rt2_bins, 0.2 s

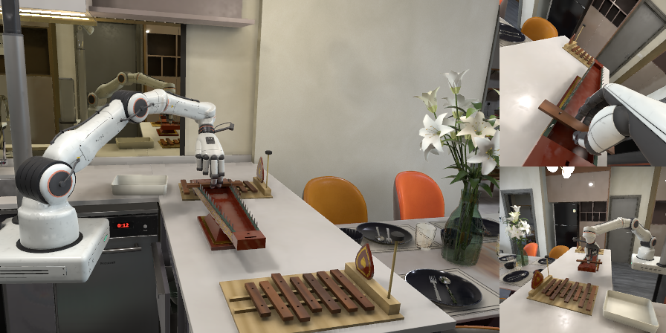R 536 444 129, 1 0 -100, 16 -99 1, 20, tips 21 46 177, 34 86 179, 8 87 178, -14 61 79, -31 60 72. Base. Camera 476 -1143 589, 12 96 -24, 99 -11 5

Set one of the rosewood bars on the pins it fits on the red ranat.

0 128 128 128 128 128 128 242 127 116 132 129 135 130 128 133 130 128 128 128 128 128 128 128 128 128
